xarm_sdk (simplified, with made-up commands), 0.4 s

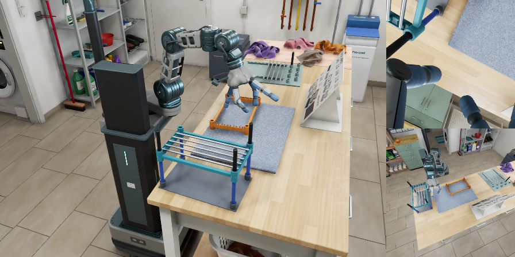R -177 -592 1158, -13 -41 -90, 94 -35 2, 40, tips 0 -29 157, 123 0 139, 0 30 157, -123 0 139. Base. Camera -1325 -820 1812, 77 32 -55, 36 -93 -4
arm.set_servo_cartesian([-177.4, -592.2, 1157.8, 178.6, 25.4, 69.0])
arm.set_gripper_position(211)
arm.move_thumb(0.0, -29.2, 156.9)
arm.move_index(123.3, 0.0, 138.8)
arm.move_middle(0.0, 29.7, 157.2)
arm.move_ring(-123.1, 0.0, 139.0)
base.move(0.0, 0.0, 0.0)

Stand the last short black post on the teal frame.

arm.set_servo_cartesian([-70.8, -588.2, 1138.9, 178.9, 25.1, 78.0])
arm.set_gripper_position(214)
arm.move_thumb(0.0, -29.1, 157.0)
arm.move_index(123.9, 0.0, 138.6)
arm.move_middle(0.0, 29.8, 157.2)
arm.move_ring(-123.8, 0.0, 138.2)
